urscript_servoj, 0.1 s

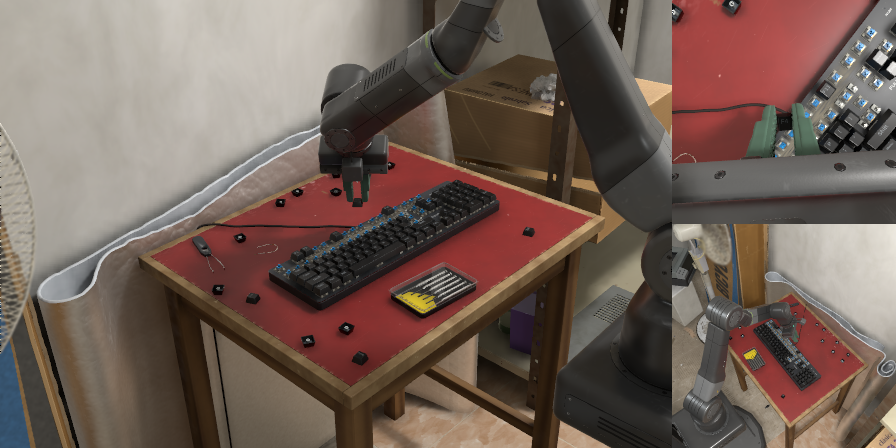R joints -18 41 87 -26 48 -93, 616 47 75, 22 -27 -94, -78 -63 0, 15. Torso joints 323. Base. Camera -246 918 710, 63 -60 -49, -71 -71 -5
servoj([-0.3221, 0.7088, 1.5216, -0.4594, 0.8334, -1.6308])
rq_move(221)
set_torso([0.323])
set_base([0.000, 0.000, 0.0000])

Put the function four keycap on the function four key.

servoj([-0.3709, 0.6802, 1.5683, -0.4417, 0.7313, -1.8695])
rq_move(226)
